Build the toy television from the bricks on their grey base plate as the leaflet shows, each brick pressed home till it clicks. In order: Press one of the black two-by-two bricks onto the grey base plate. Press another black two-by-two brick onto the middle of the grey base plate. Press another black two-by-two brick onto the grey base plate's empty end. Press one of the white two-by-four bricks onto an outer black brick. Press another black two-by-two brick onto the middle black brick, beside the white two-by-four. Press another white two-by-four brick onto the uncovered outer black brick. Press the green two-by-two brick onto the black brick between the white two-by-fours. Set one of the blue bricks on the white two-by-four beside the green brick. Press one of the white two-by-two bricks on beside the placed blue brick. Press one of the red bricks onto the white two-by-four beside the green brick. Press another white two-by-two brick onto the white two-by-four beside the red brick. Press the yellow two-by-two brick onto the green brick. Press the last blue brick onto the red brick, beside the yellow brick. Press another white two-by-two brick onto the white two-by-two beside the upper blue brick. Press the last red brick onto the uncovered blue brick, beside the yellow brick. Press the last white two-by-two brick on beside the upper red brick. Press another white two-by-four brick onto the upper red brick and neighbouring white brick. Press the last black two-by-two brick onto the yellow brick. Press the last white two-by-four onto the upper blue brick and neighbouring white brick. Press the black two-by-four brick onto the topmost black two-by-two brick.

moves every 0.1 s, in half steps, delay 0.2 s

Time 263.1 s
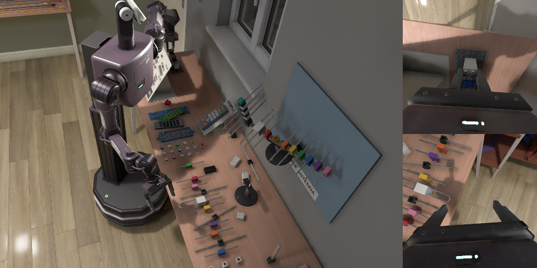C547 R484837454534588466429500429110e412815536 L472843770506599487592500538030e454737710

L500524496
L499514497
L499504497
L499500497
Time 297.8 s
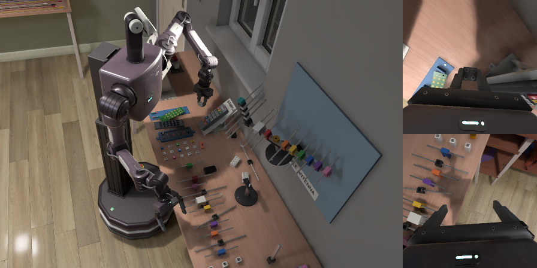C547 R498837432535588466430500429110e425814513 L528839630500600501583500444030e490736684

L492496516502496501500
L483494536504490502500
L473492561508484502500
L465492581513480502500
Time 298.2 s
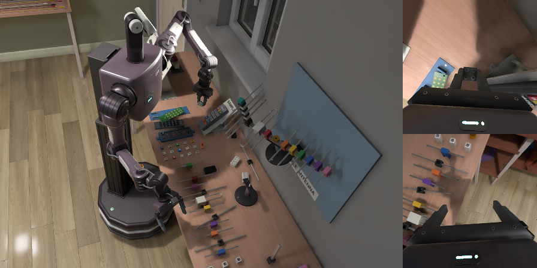C547 R498837432535588466430500429110e425814513 L528839632500600501583501445030e489736684

L462490591513476502500
L463490594513476502500
L462490595513476502500e443474498
L462488595513476502500e444476496
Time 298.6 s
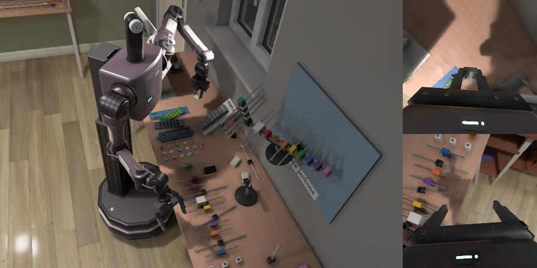C547 R498837432535588466430500429110e425814513 L521837649497600508591506458030e477729685

L462488595513476500500e454476492
L462490595515476501500e459476492
L461490594515476501500e462480492
L462488595514476498500
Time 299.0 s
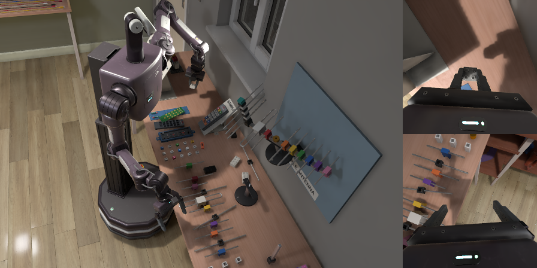C547 R498837432535588466430500429110e425814513 L513835670494598517597510476030e465723685

L462488595514476498500
L461488594514476498500
L462488595515476497500e477490493
L462488595515476497500e480496494
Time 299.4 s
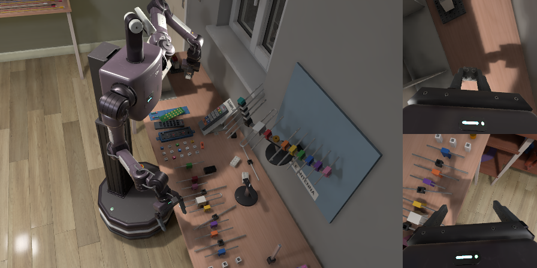C547 R498837432535588466430500429110e425815513 L505833692490596526599512496030e457718682

L463488594515478497500e487496495
L461488594515478497500e488498496
L461488594516478495500e492500498
L463490594516478495500e496504500
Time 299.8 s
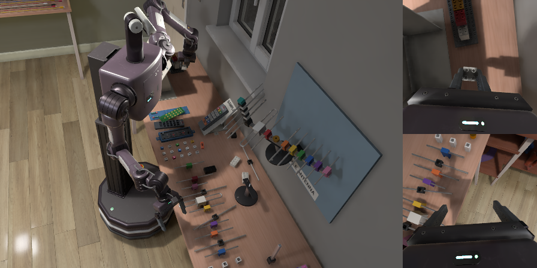C547 R498837432535588466430500429110e425815513 L497831714486593534598509516030e453716681

L465496585516480495500e500512504
L471506573514482494500
L482518545509490496500
L492526516
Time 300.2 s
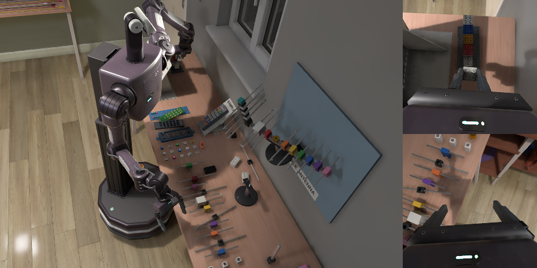C547 R498837432535588466430500429110e425814513 L489830735483589542594503533030e451717681

L497516501
L499504497
hold
hold
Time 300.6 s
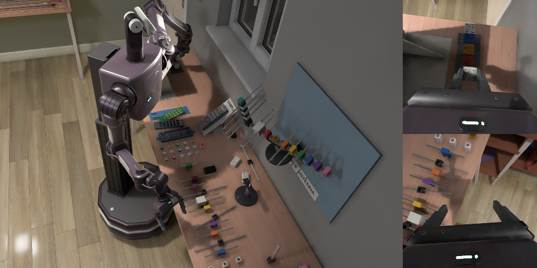C547 R498837432535588466430500429110e425814512 L487834741482588545593500537030e453720682

hold
hold
L499498497
hold
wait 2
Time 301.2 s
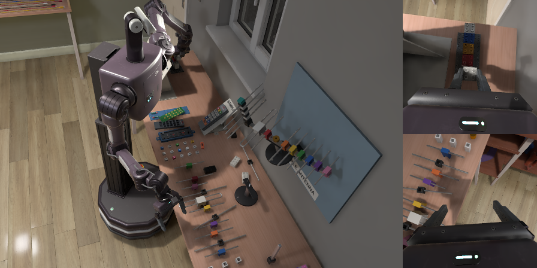C547 R498837432535588466430500429110e425814512 L487834741483588545593500537030e453720682

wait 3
L492512498500498500500
L486526497499496502500
L488530501
L494524504
L496516503
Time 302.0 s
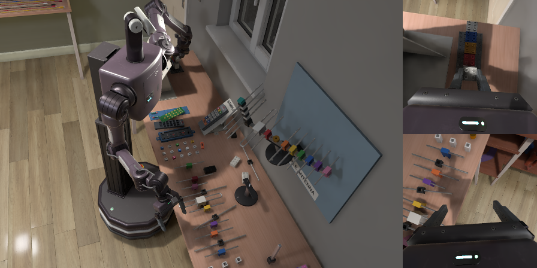C547 R498837432535588466430500429110e425814512 L485837740481588544592500538030e455722683

L498510499
L496504498
hold
hold
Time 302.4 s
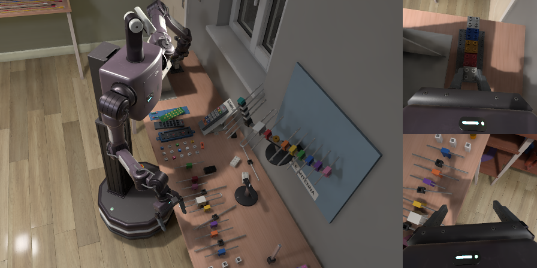C547 R498837432535588466430500429110e425814512 L485842741481588544592501539030e457724684

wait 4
L498498499
L498496499
L496496500
hold
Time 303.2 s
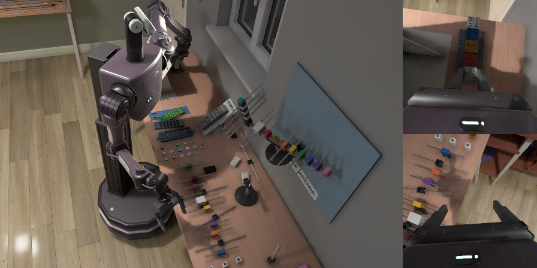C547 R498837432535588466430500429110e425814512 L485842741481588544592501539030e457724684

L496500500
hold
L498502499
L498502499
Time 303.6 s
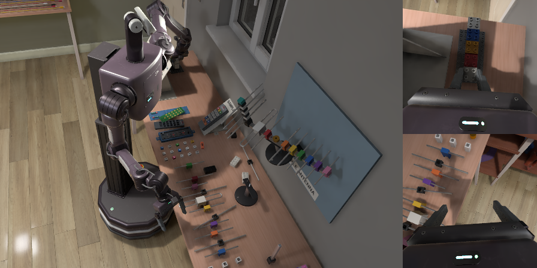C547 R498837432535588466430500429110e425814512 L484842741481588544592501539030e457724684

L497508501
L497516501
L496520503
L495522504
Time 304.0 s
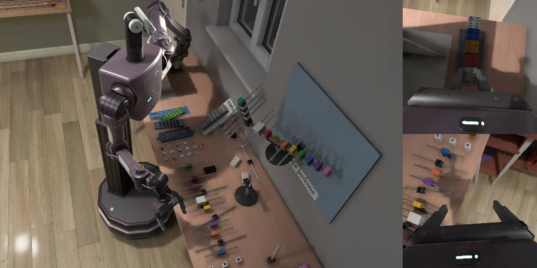C547 R498837431535588466430500429110e425814512 L484843741481588544592500539030e457724684

L497522505498500499500
hold
L498512504e496506500
L498502499e489504499
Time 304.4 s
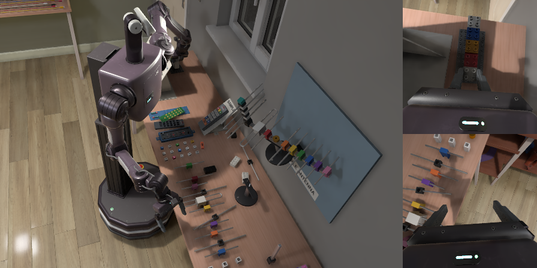C547 R498837431535588467430501429110e424814512 L484843741481587545592500539030e458725684

L498500499
hold
hold
L498500499500500500520
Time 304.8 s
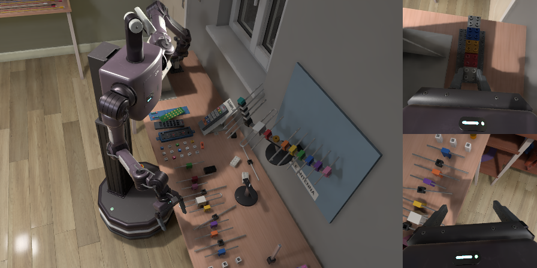C547 R499837432535587466430500429110e425815513 L484843742481588545592500539030e456725684

hold
hold
hold
hold
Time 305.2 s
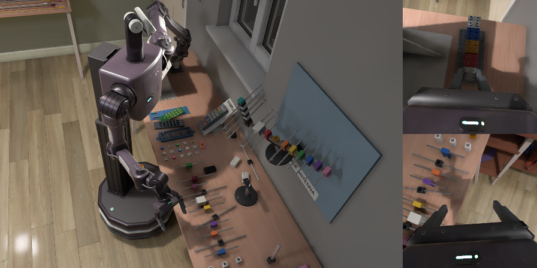C547 R498837432535588466430500429110e425814513 L484843742481587545592500539033e456725684

hold
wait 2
L498478499
L498458495498500499500
L506448471496502500500
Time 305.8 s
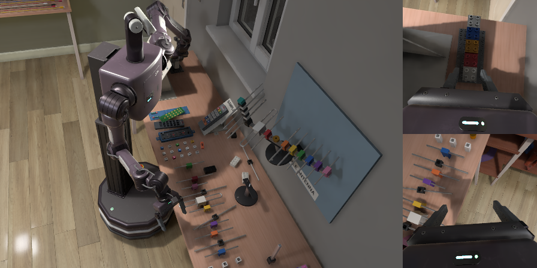C547 R498837432535588466430500429110e425814513 L484843742481588544592500539050e456725684

L516448447491506500500
L526468423487508500500
L533492405485508499500
L537502398483510498500e494502499
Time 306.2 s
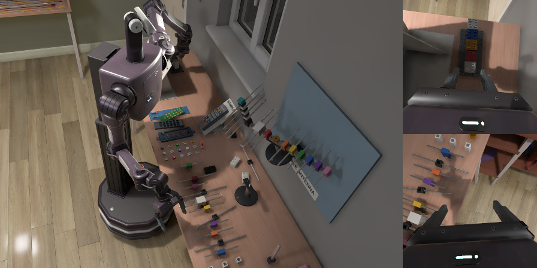C547 R498837432535588466430500429110e425814513 L486833736482589542593501536050e452718681

L537504398483510498500e497506501
L535504397483510498500e501506503
L533502396481510497500e505506503
L535502397481510497500e511510505
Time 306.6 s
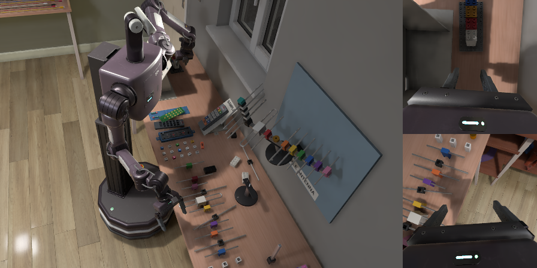C547 R498837432535588466430500429110e425814512 L495832714486594532596504529050e450717680

L535504397483508498500e513516509
L536502395482508495500
L535502397482510495500
L535502397482510495500
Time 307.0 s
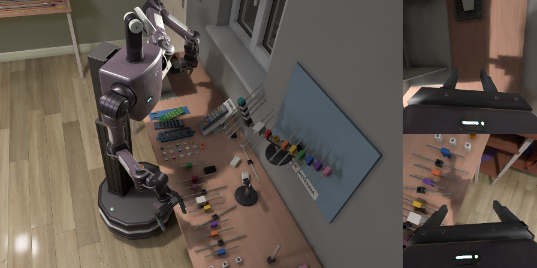C547 R498837432535588466430500429110e425814513 L503833691490597520598506521050e452719682

L532500397484510496500
L531498397484508496500e535528511
L529498396486506497500e541532512
L526498397490504497500
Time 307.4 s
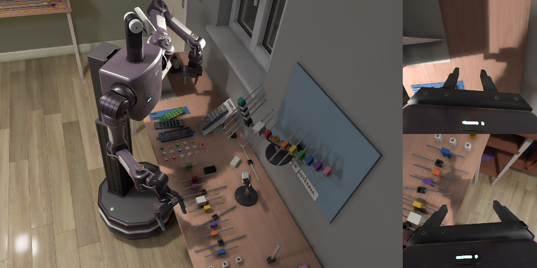C547 R498837432535588466430500429110e425814513 L511833668494600508599505513050e458723684

L525498398
L526496397498500499500
L522494396496500498500
L522494396496502498500
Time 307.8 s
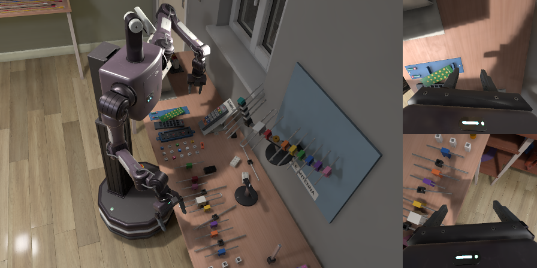C547 R498837432535588466430500429110e425814512 L518833644496600500599504510050e471729686

L522494396
L522492396496502500500
L522490396492502498500
L523484395485506494500
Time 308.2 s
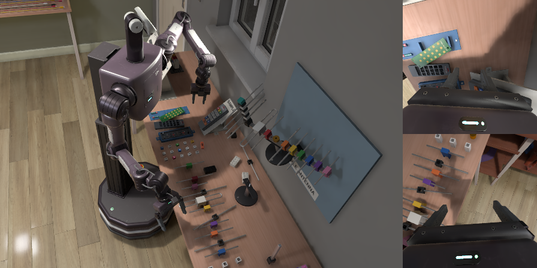C547 R498837432535588466430500429110e425814513 L523832621496600499600504509050e494738683

L526482397479508494500
L537492402484506496500
L548504407492504498500e578524439
L557512410494502499500e575518433
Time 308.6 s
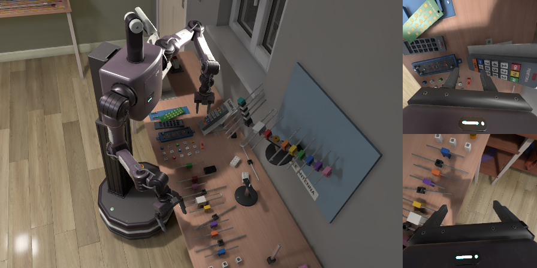C547 R498837432535588466430500429110e425814513 L529829598499599488600501504050e510744675

L560514414496502500500e567522426
L556514417496502500500e557522428
L555514416495500497500
L556516417495500497500
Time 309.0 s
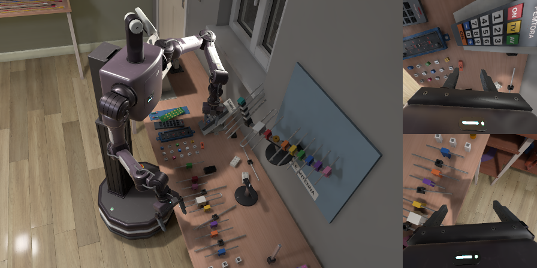C547 R499837432535588466430500429110e425815513 L542832578499599483600501502050e527749659

L557516415
L559516416496502500500
L559514416
L558514417495500497500
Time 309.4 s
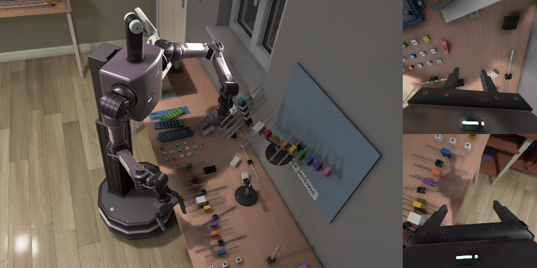C547 R498837432535588466430500429110e425815513 L555835559499598480600501501050e537754642

L557514415495502497500
L559516416496502498500e512498403
L559516416496500498500
L558514417495500497500
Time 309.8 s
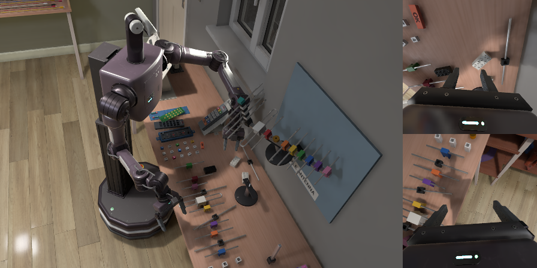C547 R498837432535588466430500429110e425815513 L569839540499597477600501500050e542756622

L556516421
L545518438496500498500e480496386
L532520456e472494400
L529520465496500498500e461504397
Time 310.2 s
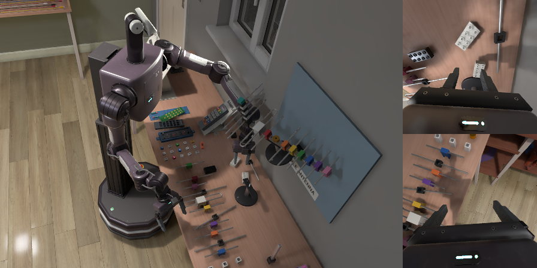C547 R498837431535588466430500429110e425815513 L582843520499597474600501499050e542756597

L520522474e451516403
L510528489e453524426
L503520499
hold
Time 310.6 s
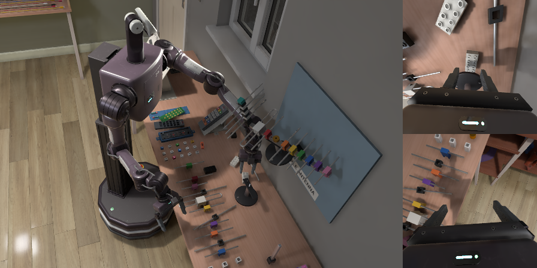C547 R498837431535588466430500429110e425814513 L588849511499596473600501498050e534757576

hold
hold
hold
hold
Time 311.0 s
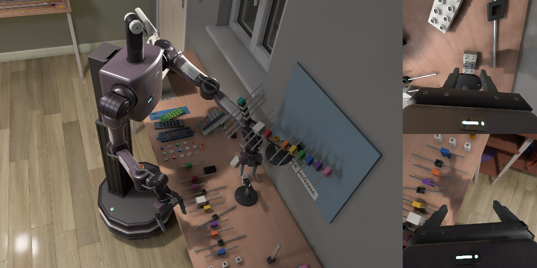C547 R498837431535588466430500429110e425814513 L589851511499596473600500499050e530759571

L494512508500502500500
L494528512500504500500e496516503
L493532510500504500500e497516505
L495526509
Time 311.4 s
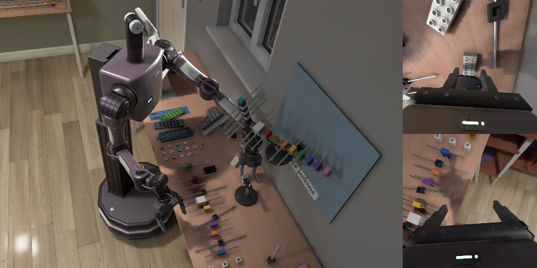C547 R498837431535588466430500429110e425814513 L589854511499596473600500498050e529760570

L495512504
L495502504
hold
L495496504498500499470
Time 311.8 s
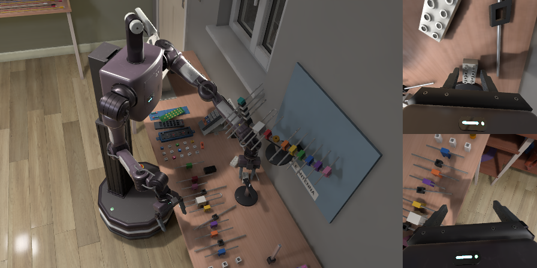C547 R498837431535588466430500429110e425814513 L589859512499596473600500496050e528763570

L497496505
hold
hold
hold
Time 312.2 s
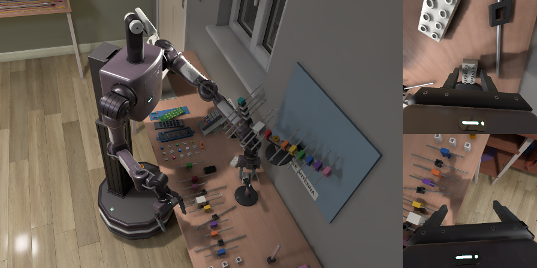C547 R498837431535588466430500429110e425814513 L589859512499596472600500496050e528763571

hold
hold
hold
hold
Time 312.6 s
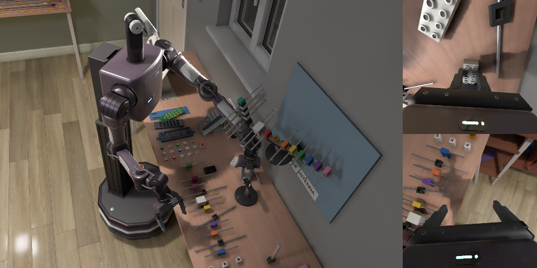C547 R498837431535588466430500429110e425814513 L589859512499596472600500496030e528763571

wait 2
L495476504e519478516
L494454508e538458535
L490432515e550444560
L481420524e551440576
L470422541501512498500e542440589
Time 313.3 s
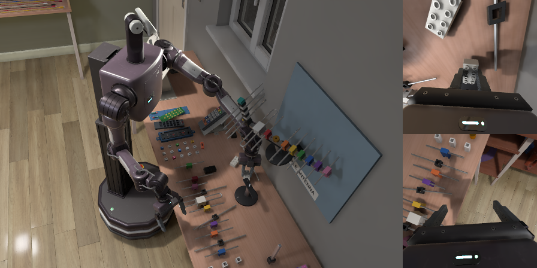C547 R498837431535588466430500429110e425814513 L589853512499596472600500496030e533758575

L455440558502528496500e531444592
L442460574504534497500e521458594
Re501502494 L436474586504534497500e513468597
L433482591504536497500
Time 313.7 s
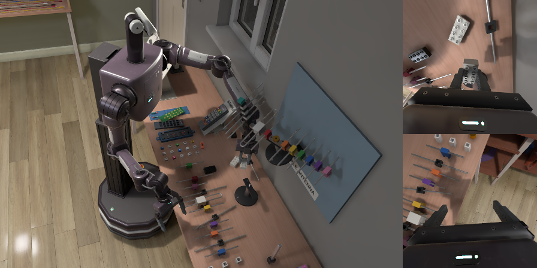C547 R498837431535588466430500429110e425814513 L582837522499596473599497483030e543744597

L433482591504536497500
L431486590504536497500
L434484590504536497500
L433484591506534496500e480474573
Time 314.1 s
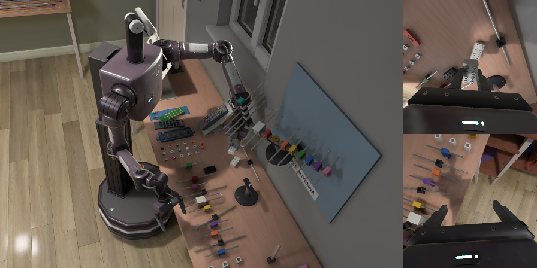C547 R498837432535588466430500429110e425814513 L568833542495597476591494458030e544737619

L433484591506534496500e476474569
L436482591506536496500
L436482591506534496500
L437484591505534498500
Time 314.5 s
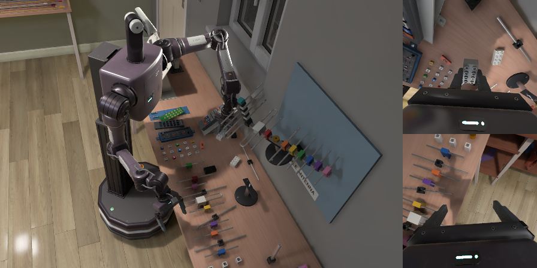C547 R498837432535588466430500429110e425814513 L553829562493598482576494435030e540732638

L440486595507534499500
L446488596506532496500
L450490598505532498500
L453492600504530500500
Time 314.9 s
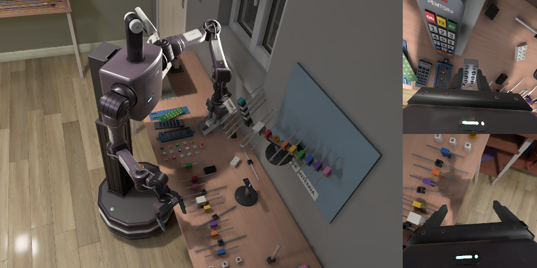C547 R498837432535588466430500429110e425814513 L540826583491599488556495418030e530730655

L457496601503528499500
L464496587503524499500
L470498572502518501500
L474500563502516501500
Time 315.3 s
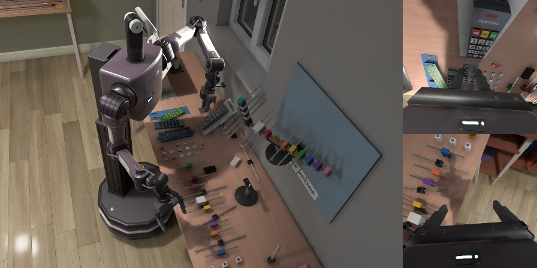C547 R498837432535588466430500429110e425814513 L530824605490599492536496407030e512736674

Re499502497 L478500556503516499500e442516526
L482498549503514499500e453498521
L483498545502512501500e458492517
L485496542501510498500e459490515
